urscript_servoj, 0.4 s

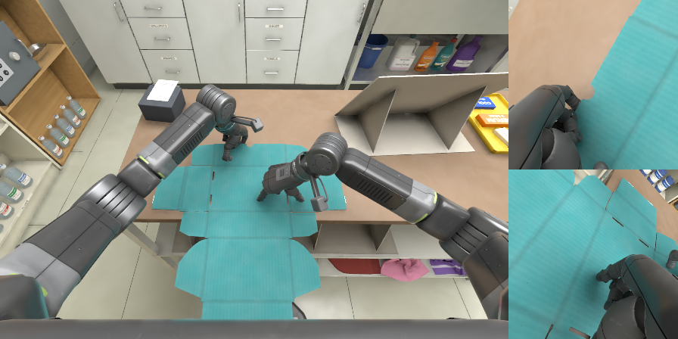R joints 39 35 -59 106 62 -69 -31, 377 -70 861, 6 -13 -99, 8 99 -12, 71, tips 15 -12 123, 15 104 124, 6 44 74, -10 40 66, -21 39 60. L joints 48 10 -47 71 36 -84 13, 525 59 867, -31 15 -94, -85 41 34, 35, tips 15 -13 109, 15 -83 111, 6 -44 74, -10 -40 66, -21 -39 60. Torso joints 372. Base. Head 0 55. Camera 65 -1 1453, 57 0 -82, 0 -100 0
servoj([0.6855, 0.6039, -1.0300, 1.8516, 1.0826, -1.2055, -0.5414]) # right
rq_move(66) # right
set_thumb([0.015, -0.012, 0.123]) # right
set_index([0.015, 0.104, 0.124]) # right
set_middle([0.006, 0.044, 0.074]) # right
set_ring([-0.010, 0.040, 0.066]) # right
set_little([-0.021, 0.039, 0.060]) # right
servoj([0.8433, 0.1832, -0.8251, 1.2418, 0.6251, -1.4633, 0.2334]) # left
rq_move(162) # left
set_thumb([0.015, -0.013, 0.109]) # left
set_index([0.015, -0.083, 0.111]) # left
set_middle([0.006, -0.044, 0.074]) # left
set_ring([-0.010, -0.040, 0.066]) # left
set_little([-0.021, -0.039, 0.060]) # left
set_torso([0.372])
set_base([0.000, 0.000, 0.0000])
set_head([0.0001, 0.9602])

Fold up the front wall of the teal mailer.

servoj([0.6875, 0.5914, -1.0498, 1.8366, 1.0482, -1.2235, -0.5221]) # right
rq_move(65) # right
set_index([0.014, 0.108, 0.122]) # right
set_ring([-0.010, 0.041, 0.066]) # right
servoj([0.8223, 0.2503, -0.8286, 1.4805, 0.6550, -1.6029, 0.3356]) # left
rq_move(196) # left
set_index([0.016, -0.076, 0.109]) # left
set_base([0.000, 0.000, -0.0004])
